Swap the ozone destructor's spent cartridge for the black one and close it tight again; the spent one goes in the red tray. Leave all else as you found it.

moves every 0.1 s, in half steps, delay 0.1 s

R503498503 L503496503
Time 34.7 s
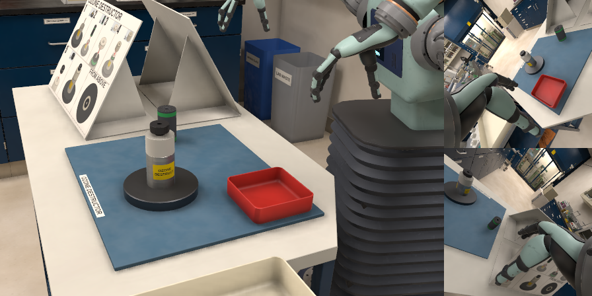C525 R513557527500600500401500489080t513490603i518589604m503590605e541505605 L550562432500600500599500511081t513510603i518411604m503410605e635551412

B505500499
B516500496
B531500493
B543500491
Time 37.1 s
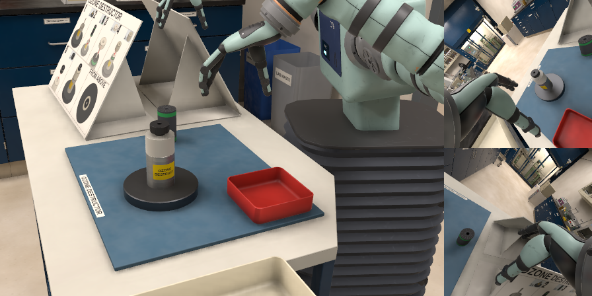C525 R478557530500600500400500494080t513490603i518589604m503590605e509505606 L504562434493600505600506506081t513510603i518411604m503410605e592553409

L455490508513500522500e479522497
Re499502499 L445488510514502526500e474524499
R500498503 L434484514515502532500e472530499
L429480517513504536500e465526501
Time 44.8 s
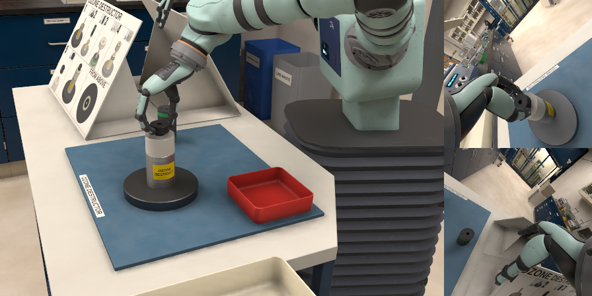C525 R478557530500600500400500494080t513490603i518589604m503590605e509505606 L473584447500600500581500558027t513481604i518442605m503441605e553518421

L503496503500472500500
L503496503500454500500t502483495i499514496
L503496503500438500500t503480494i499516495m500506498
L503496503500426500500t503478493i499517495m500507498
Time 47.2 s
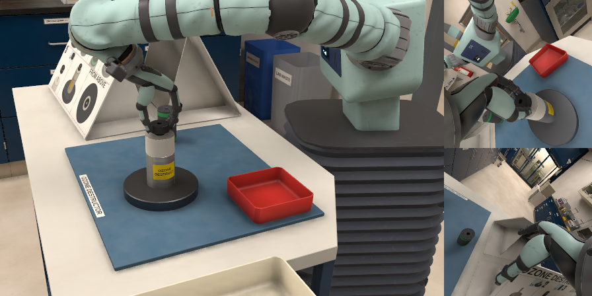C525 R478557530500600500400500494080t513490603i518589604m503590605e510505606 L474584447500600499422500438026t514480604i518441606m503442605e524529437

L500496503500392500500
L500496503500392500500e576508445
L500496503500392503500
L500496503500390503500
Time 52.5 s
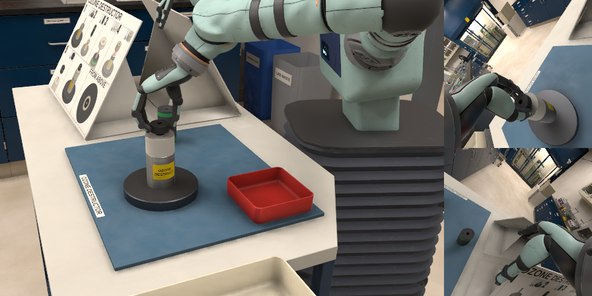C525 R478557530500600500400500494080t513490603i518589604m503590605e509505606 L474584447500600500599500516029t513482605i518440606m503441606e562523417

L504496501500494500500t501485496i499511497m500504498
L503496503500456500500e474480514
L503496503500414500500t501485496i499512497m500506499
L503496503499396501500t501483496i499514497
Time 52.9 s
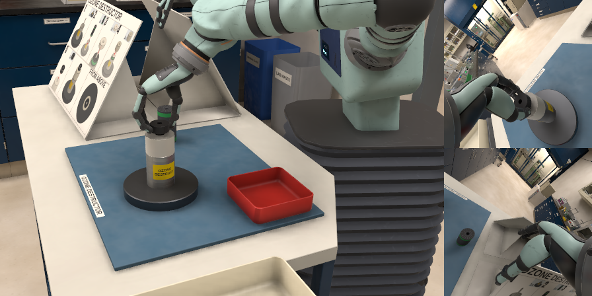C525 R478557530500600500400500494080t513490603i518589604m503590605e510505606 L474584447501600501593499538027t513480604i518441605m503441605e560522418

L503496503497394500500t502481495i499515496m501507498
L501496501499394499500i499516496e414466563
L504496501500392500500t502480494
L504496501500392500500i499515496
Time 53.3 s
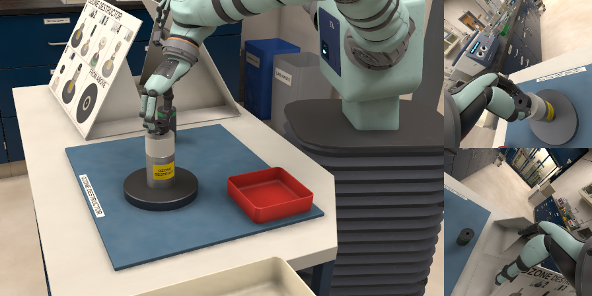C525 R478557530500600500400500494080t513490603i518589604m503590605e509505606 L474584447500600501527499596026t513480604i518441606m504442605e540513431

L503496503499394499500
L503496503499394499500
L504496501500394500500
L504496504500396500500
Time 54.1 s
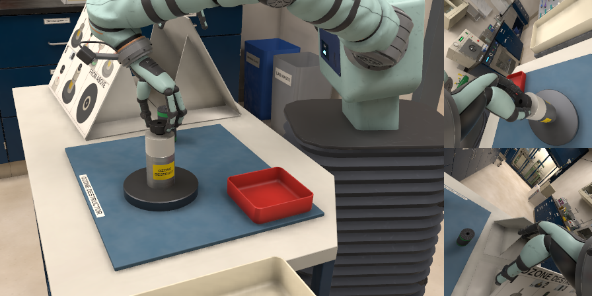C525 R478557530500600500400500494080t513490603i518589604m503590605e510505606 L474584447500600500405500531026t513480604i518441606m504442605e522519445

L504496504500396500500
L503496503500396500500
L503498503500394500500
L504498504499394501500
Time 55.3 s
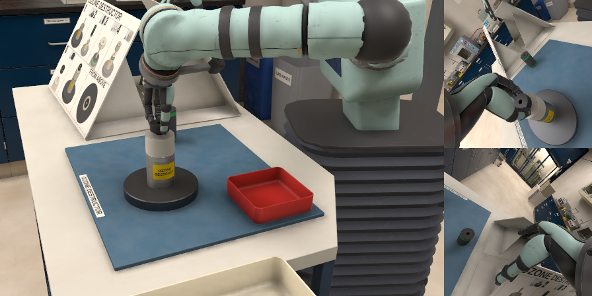C525 R478557530500600500400500494080t513490603i518589604m503590605e509505606 L474583447501600500558500419026t512480604i518442606m504442605e557532415

L503496503500480503500
hold
hold
Lt502485496i499511497m500505498
L501496501499502499500t501495499i500504499m500502499
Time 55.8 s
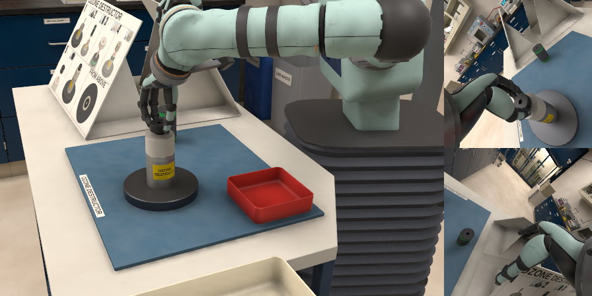C525 R478557530500600500400500494080t513490603i518589604m503590605e509505606 L474583447500600501565501424026t512480604i518442606m504442605e559532414

L501496501499504499500t500501500i500499500m500499500
L503496503500512500500t500501500i500499500m500499500
L503498503500548500500t500502500i500499500m500498500
L501498501500586500500t500502500i500498500m500498500
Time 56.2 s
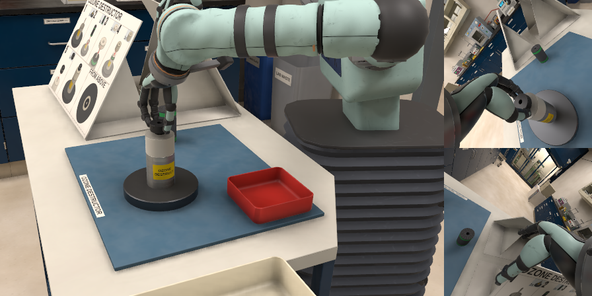C525 R478557530500600500400500494080t513490603i518589604m503590605e509505606 L474583447500600500558500418030t512482604i518439606m503440605e555533415

L500498503500602500500t500505500i500494500m500495500e417508533
L500498503499606501500t500505500i499493499m500495500
L502494504499606501500i499496499
L504494504499606499500t500501500i500499500
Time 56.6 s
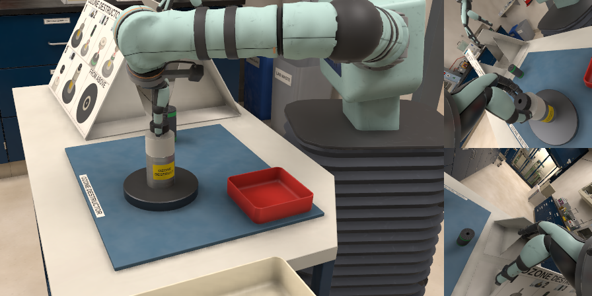C525 R478557530500600500400500494080t513490603i518589604m503590605e509505606 L474584447500600500495500400039t512486604i518434606m503435605e542534420

L504496504499608499500i500501500
L503496503497606500500
L503496503497606500500
L503496503497606500500
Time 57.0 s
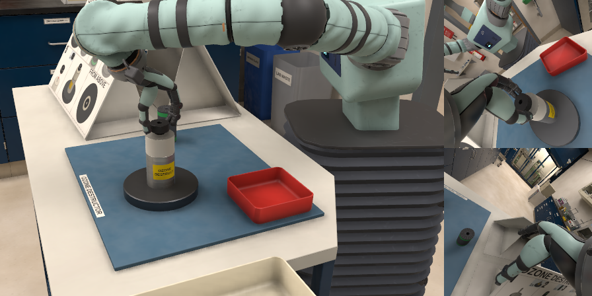C525 R478557530500600500400500494080t513490603i518589604m503590605e510505606 L474583447500600501425500434041t512488604i518434605m503434605e526532433

L503496503497606500500
L504496501497608500500
L504496501497608500500
L503496500497606500500
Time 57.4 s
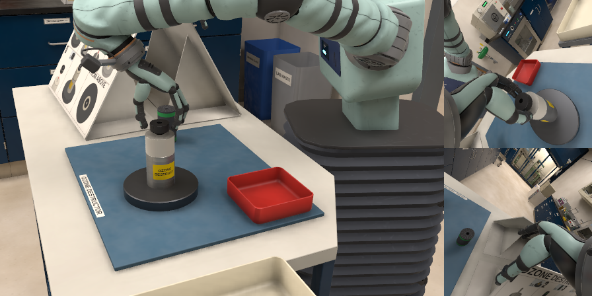C525 R478557530500600500400500494080t513490603i518589604m503590605e510505606 L474583447500600501400500509041t512487604i518434605m503434605e521523443

L503496500500604500500
L503496503500606500500
L503496503499604501500
L501496501499604501500
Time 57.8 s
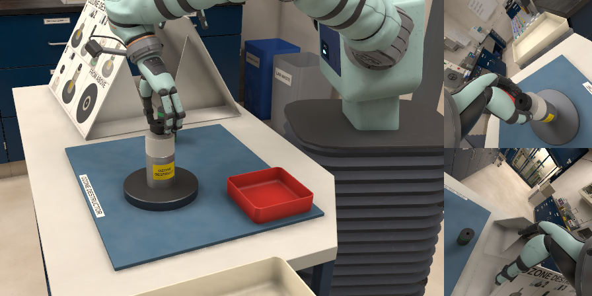C525 R478557530500600500400500494080t513490603i518589604m503590605e510505606 L474583447500600500439500579041t512487604i518434605m503434605e525516442

L501496501500604500500
L501496501500604500500
L504496501500604500500
L504496501501602501500
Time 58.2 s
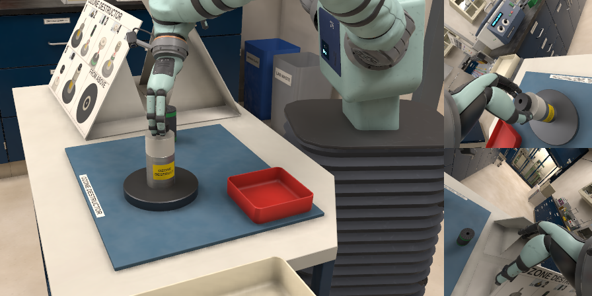C525 R478557530500600500400500494080t513490603i518589604m503590605e509505606 L474583447500600499525500597041t512487604i518434605m503434605e541513430

L501496501503602500500
L501496501501604499500
L501498501500604500500
L503498500501596501500
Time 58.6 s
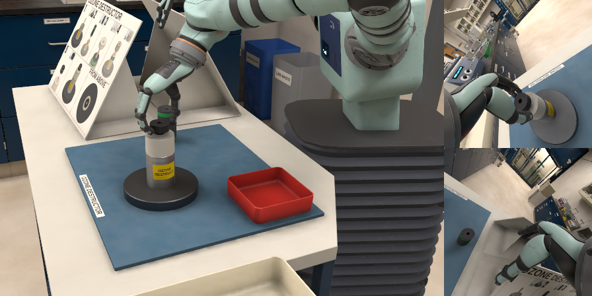C525 R478557530500600500400500494080t513490603i518589604m503590605e509505606 L474583447501600499587499550041t512487604i518434605m503434605e557520419

L503494500503560503500
hold
hold
hold
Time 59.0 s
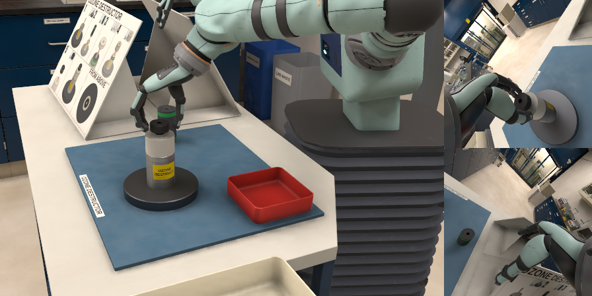C525 R478557530500600500400500494080t513490603i518589604m503590605e509505606 L474583447499600500599501515041t512487604i518434605m503434605e562523416

L501498501500500500500t500495500i500505500m500505500
hold
L501496501t500495500i500505500m500505500
Lt500496500i500505500m500505500
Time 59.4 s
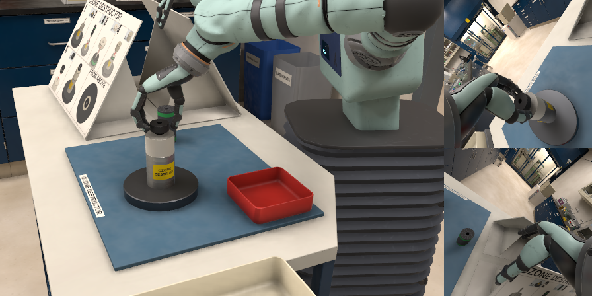C525 R478557530500600500400500494080t513490603i518589604m503590605e509505606 L474583447500600500599500515034t512484604i518437605m503437605e562523416

Lt500496500i500499500m500505500
Lt500501500i500499500m500503500
Lt501493499i500506499m500502499
Lt501487497i500510498m500504498
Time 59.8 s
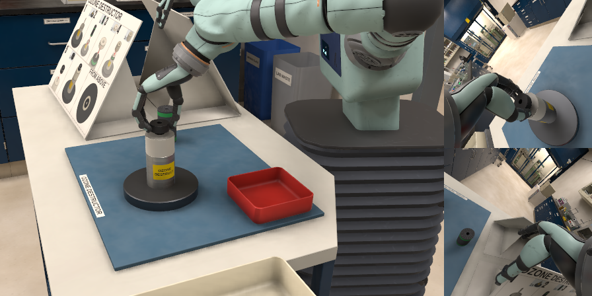C525 R478557530500600500400500494080t513490603i518589604m503590605e509505606 L474583447500600500599500515030t512482605i518438605m503441606e562523416

L503496503500476500500t501491498i500506499m500503499
L503496503499432499500t501490498i500507499e457478521
L503496503499404499500t501488497i499508498m501504498
L503496503500394500500t501486496i499510497m501505498e422462548
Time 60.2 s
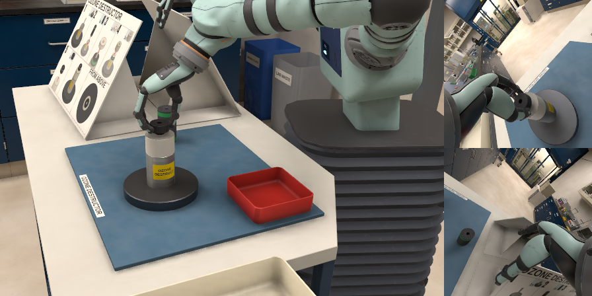C525 R478557530500600500400500494080t513490603i518589604m503590605e509505606 L474583447500600500588500547027t512480604i519440605m503441605e558521418

L501496501500392500500t502485496i499511497m501506498
L503496500499392499500t502483495i499512497
L504496501499394499500t503481495i499512497m500506498
L503496503497394500500
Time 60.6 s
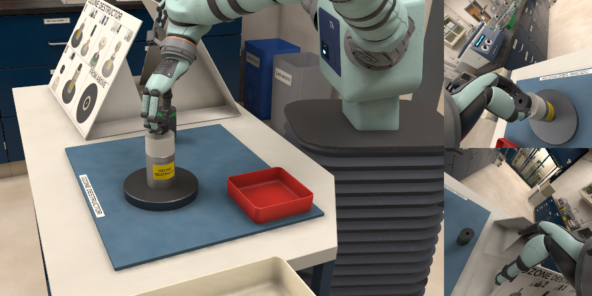C525 R478557530500600500400500494080t513490603i518589604m503590605e509505606 L474583447500600501527499596026t512480604i518441605m504442605e542514429

L503496503497394500500
L504496501500394500500
L504496501500394500500
L504496501500394500500
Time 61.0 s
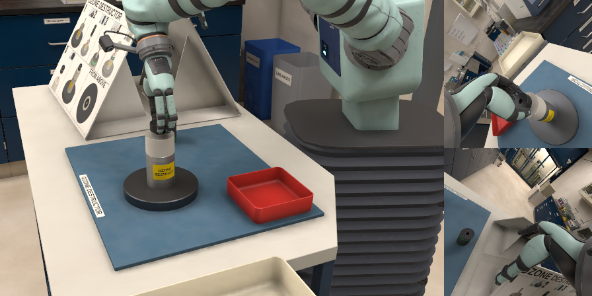C525 R478557530500600500400500494080t513490603i518589604m503590605e510505606 L474583447500600500448500585026t513480604i518441605m503442605e528515440

L504496501500396500500
L504496501500396500500
L504496501500396500500
L503496503500396500500
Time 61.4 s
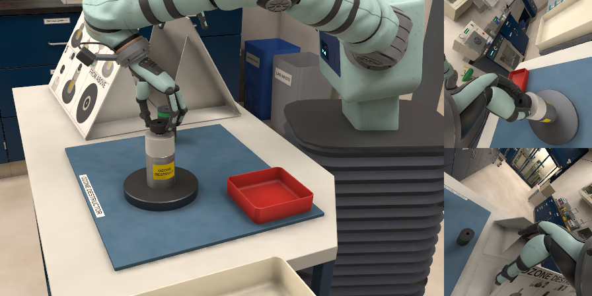C525 R478557530500600500400500494080t513490603i518589604m503590605e510505606 L474583447500600500402500521026t513480604i518441605m503442605e521521444

L503496503500396500500
L506496503500394500500
L506496503500394500500
L506496503500394500500
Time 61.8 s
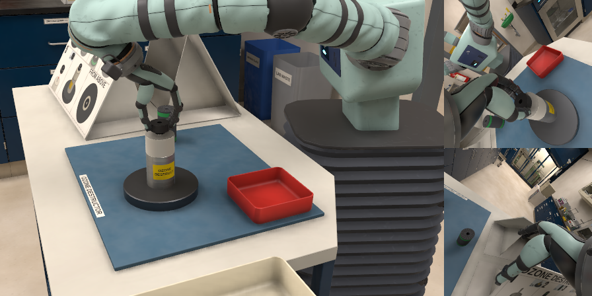C525 R478557530500600500400500494080t513490603i518589604m503590605e510505606 L474583447500600500423500436026t513480604i518441605m503442605e526531433

L506496503500394500500
L504496504500394500500
L503496503500394500500
L503496503499394501500
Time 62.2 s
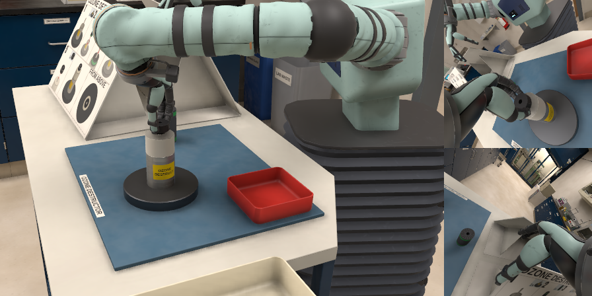C525 R478557530500600500400500494080t513490603i518589604m503590605e510505606 L474583447501600500483500401026t512480604i518441605m503442605e537535423

L503496503500394503500
L503496503500394503500
L503496503501418501500
L502496504500460503500
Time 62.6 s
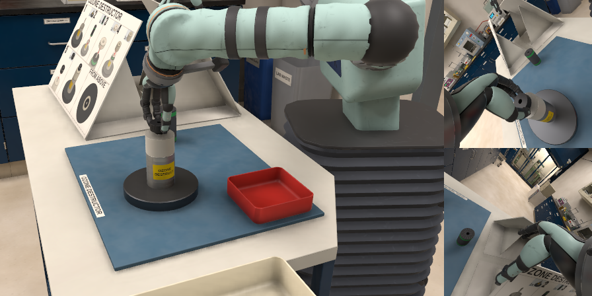C525 R478557530500600500400500494080t513490603i518589604m503590605e509505606 L474583447501600500562500422026t512480604i518441605m503441605e558533414

L502496504500490503500
hold
hold
L503496503499502501500t501490498i499506499m500503499
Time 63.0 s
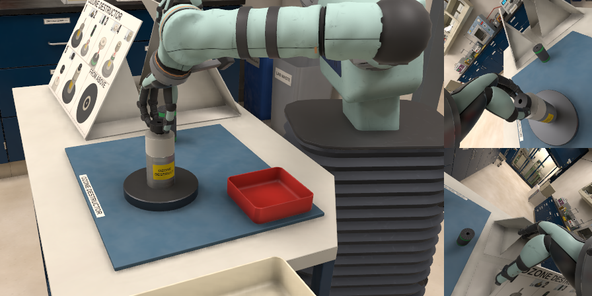C525 R478557530500600500400500494080t513490603i518589604m503590605e509505606 L474583447500600501566501425026t512480604i518441605m503441605e559533414

L503496503499504499500t499500500i500501500m500501500
L503496503499504499500t500501500i500499500m500499500
L503496503499512501500t500501500i500499500m500498500
L503498503500548500500t500502500i500498500m500497500
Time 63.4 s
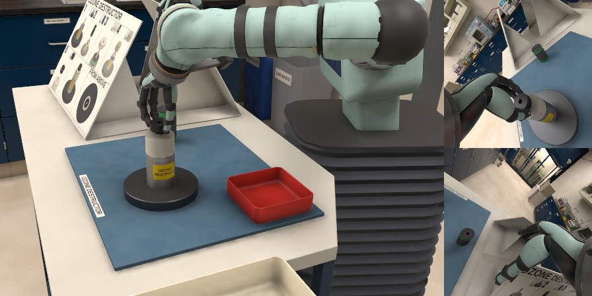C525 R478557530500600500400500494080t513490603i518589604m503590605e509505606 L474583447500600500563500422030t512482605i519439605m503440605e558533414

L501498501500586500500t500502500i500497500m500497500e430512521
L500498503500602500500t500506500i500495500m500495500
L500496503500606500500i500497500
L502496504500606500500t501503500i499498500
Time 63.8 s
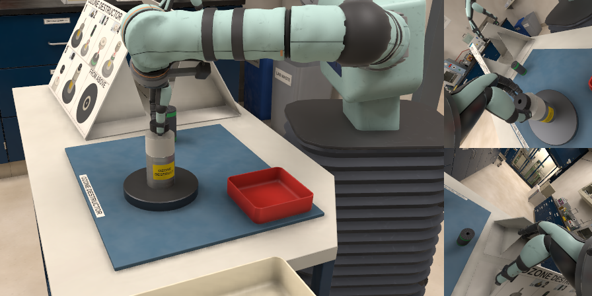C525 R478557530500600500400500494080t513490603i518589604m503590605e509505606 L474583447500600500495500400039t512487605i519435605m503435605e542535420

L503496505499606499500m501499500
L504496504497606500500
L503494503497606500500
L503494503497606500500
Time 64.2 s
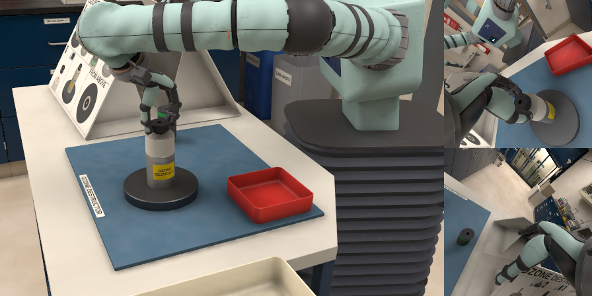C525 R478557530500600500400500494080t513490603i518589604m503590605e510505606 L474583447500600501431500428041t513487605i518434605m504434605e530534429

L503496503497606500500
L503496503497606500500
L504496501497606500500
L503496500497606500500
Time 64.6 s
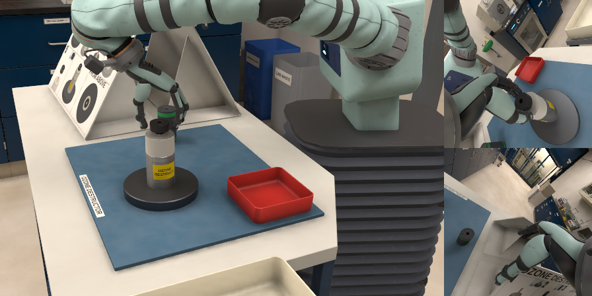C525 R478557530500600500400500494080t513490603i518589604m503590605e510505606 L474583447500600501400500499041t513487605i518434605m504434605e521526441

L503496500497606500500
L504496501499606499500
L503496503500606500500
L501496501500604500500
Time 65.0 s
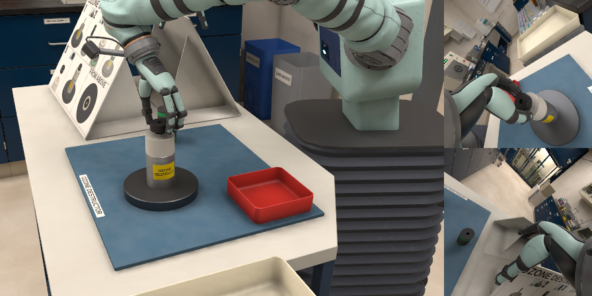C525 R478557530500600500400500494080t513490603i518589604m503590605e510505606 L474583447500600500431500572041t513487605i518434605m504434605e524518443

L501496501500604500500
L503496503500604500500
L503496503501604501500
L501496501501604501500
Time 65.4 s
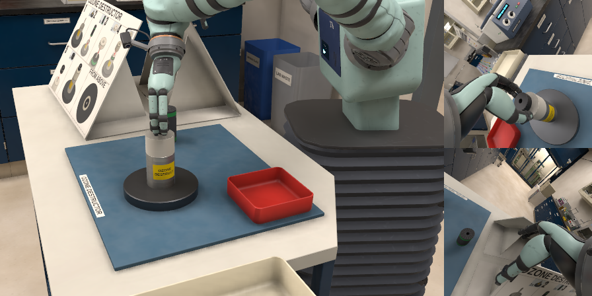C525 R478557530500600500400500494080t513490603i518589604m503590605e509505606 L474583447501600500504500600041t513487605i518434605m504434605e533514436

L503496500500604500500
L504496501501604501500
L503496503501604501500
L501496501501604501500
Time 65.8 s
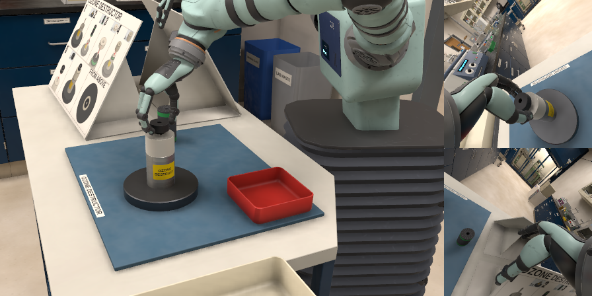C525 R478557530500600500400500494080t513490603i518589604m503590605e509505606 L474583447501600500575500566041t513487605i518434605m504434605e549517423

L501498499501596501500
L501496499501558501500
L500496500501518501500
hold
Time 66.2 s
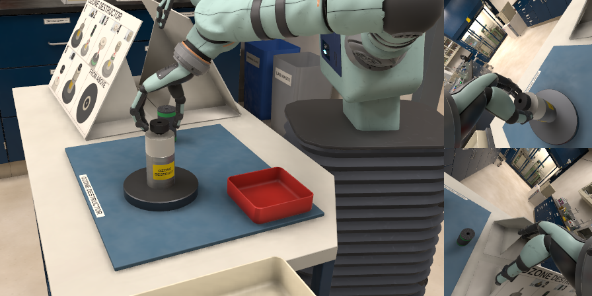C525 R478557530500600500400500494080t513490603i518589604m503590605e509505606 L474583447499600500599501515041t513487605i518434605m504434605e562524416

hold
Lt500497500i500503500m500503500
Lt500495500i500505500m500505500
Lt500495500i500505500
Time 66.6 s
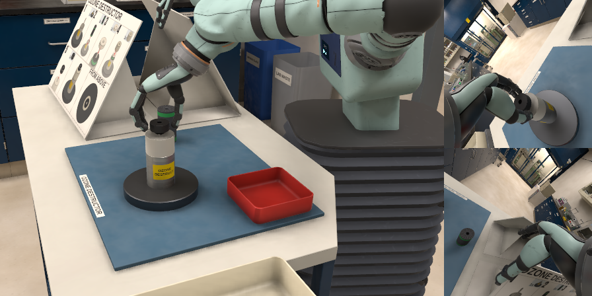C525 R478557530500600500400500494080t513490603i518589604m503590605e509505606 L474583447500600500599500516038t513486605i518436605m504435605e562524416

Lt500495500i500505500m500505500
Lt500496500i500501500m500505500
Lt500496500m500505500
Lt500497499i500503499m500500499
Lt501489497i500509498m500502498
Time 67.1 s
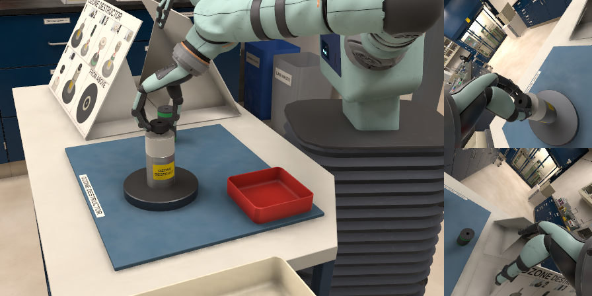C525 R478557530500600500400500494080t513490603i518589604m503590605e509505606 L474583447500600500599500516028t513481604i518440605m504440605e562524416

Lt501485496i500511497m500504498
Lt501486497i500510498
L503496503500494500500
L503496503499456499500e471482514
L503496503500416497500m500504499
L503496503500396500500i499511498m500505499
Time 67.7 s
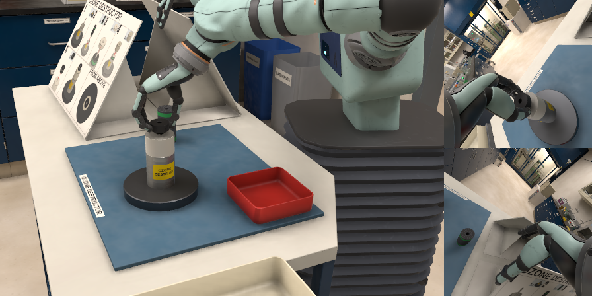C525 R478557530500600500400500494080t513490603i518589604m503590605e509505606 L474583447500600500596500529027t513480604i519440605m504441605e560522417

L501496501499392501500e418464553
L501496501499392501500t502484496i498512497
L503496503499394499500t502482495i498512497m500505499
L503496503499394499500t502480494i499513496
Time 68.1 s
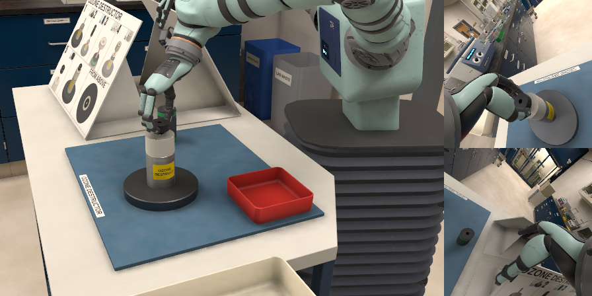C525 R478557530500600500400500494080t513490603i518589604m503590605e509505606 L474583447500600501546500589027t513480604i518441605m503441605e544515427

L504496501499394499500
L504496501500394500500
L504496501500394500500
L504496501500396500500
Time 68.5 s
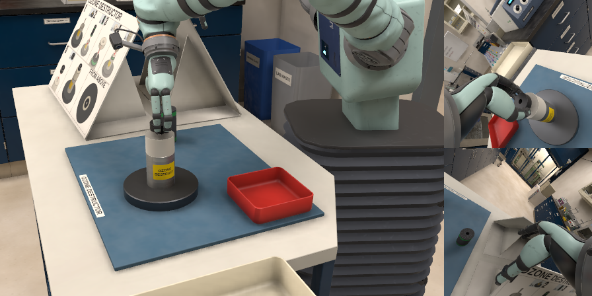C525 R478557530500600500400500494080t513490603i518589604m503590605e510505606 L474583447500600500466500594026t513480604i518441605m503442605e530514439

L504496501499396499500
L504496504499396499500
L504496504500394500500
L506496503499396501500
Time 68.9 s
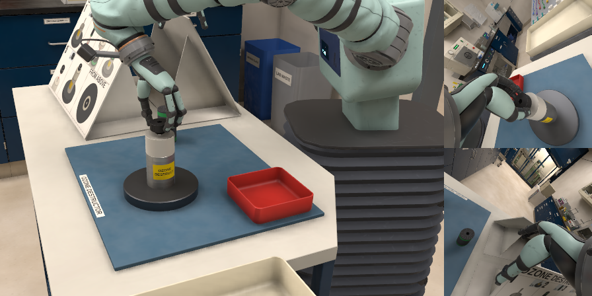C525 R478557530500600500400500494080t513490603i518589604m503590605e510505606 L474583447500600500405500531026t513480604i519441605m503442605e521522444

L506496503499396501500
L504496504501394501500
L503496503501394501500
L504496501500396500500
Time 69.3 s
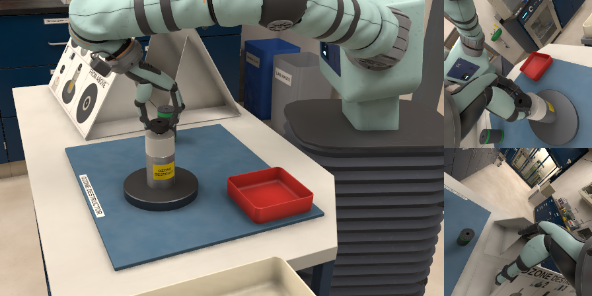C525 R478557530500600500400500494080t513490603i518589604m503590605e510505606 L474583447500600500408500462026t513480604i519441605m503442605e522528438

L506496503500394500500t502487497i498509498m501503499
L504496504500394500500t503486497
L503496503500394500500t503483496i499511498m501504499
L503496503499394501500t503481494i499512497m500505498
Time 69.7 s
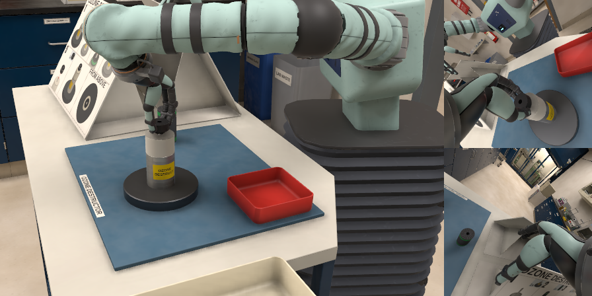C525 R478557530500600500400500494080t513490603i518589604m503590605e510505606 L474583447500600500463500407027t513481604i518441605m504442605e535535425

L503496503499392501500t502480494i499513496
L503496503500392503500
L503496503500400503500
L503496503501440501500
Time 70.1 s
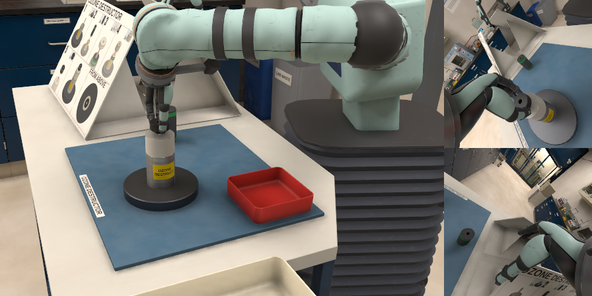C525 R478557530500600500400500494080t513490603i518589604m503590605e510505606 L474583447501600499543499410026t513480604i518441605m503442605e553534415

L502496504501480501500
hold
hold
L503496503499502501500t502485496i499510498m501504499
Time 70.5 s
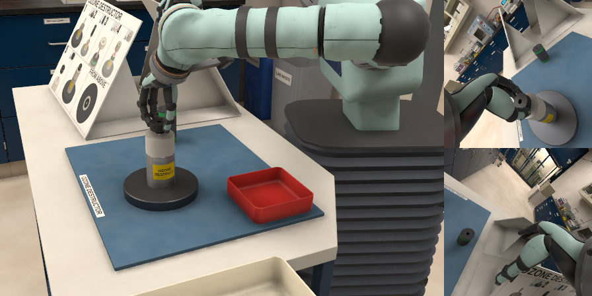C525 R478557530500600500400500494080t513490603i518589604m503590605e509505606 L474583447501600501566500424026t512480604i518441605m503441605e559533414

L503496503499504501500t501495499i500503499m500501499
Lt500501500i500499500m500499500
L503496503500512500500t500501500i500499500m500499500
L503496503500548500500t500502500i500499500m500498500
